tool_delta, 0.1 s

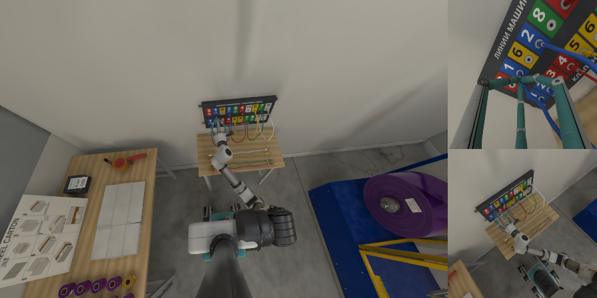R -51 857 656, -18 10 98, 5 99 -10, 4, tips 0 -12 200, 7 -1 195, -6 -1 195. Base. Camera 1137, 0 89 45, 100 0 0

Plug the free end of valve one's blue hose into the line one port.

R500500498500500500513t500495500i509512505m491511505 B500500500
